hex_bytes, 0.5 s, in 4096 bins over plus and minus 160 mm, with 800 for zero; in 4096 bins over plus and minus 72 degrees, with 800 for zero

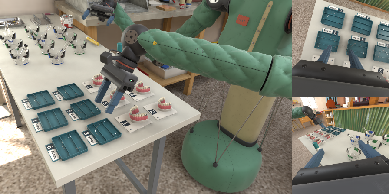R -216 303 1130, -16 21 -96, -98 -12 14, 110. L -91 392 557, -40 86 -32, -61 0 79, 54. Camera 451, 4 54 84, 100 -8 0

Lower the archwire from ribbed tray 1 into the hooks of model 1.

8017FE8058018008000004E25C760A8237FB7CF831
